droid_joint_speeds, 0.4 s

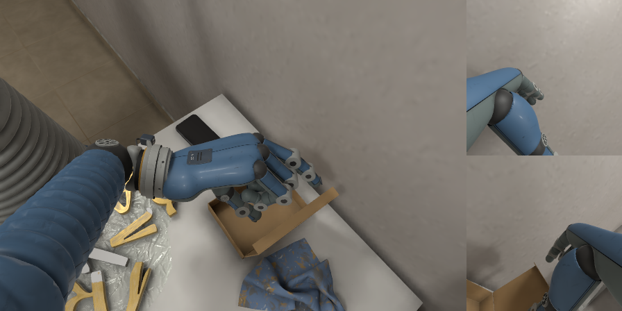R joints 49 84 72 121 -33 92 -68, 481 -708 204, 38 -66 -65, 71 -24 66, 77, tips 27 6 198, 27 147 200, 11 70 120, -18 65 107. L joints 81 21 78 137 -30 93 2, 531 -142 650, 44 -88 17, -87 -47 -17, 154, tips 26 17 196, 37 -167 198, 7 -168 200, -22 -169 194. Torso joints 422. Camera 268 -788 752, 32 33 -89, 78 -63 5

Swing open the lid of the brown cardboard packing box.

[0.00, 0.14, -0.16, 0.24, -0.24, -0.40, -0.40, 0.65, 0.000, 0.028, 0.000, 0.000, -0.032, 0.000, 0.000, 0.000, 0.000, 0.000, 0.000, 0.000, 0.00, 0.00, 0.00, 0.00, 0.00, 0.00, 0.00, 0.00, 0.000, 0.000, 0.000, 0.000, 0.000, 0.000, 0.000, 0.000, 0.000, 0.000, 0.000, 0.000, 0.000]
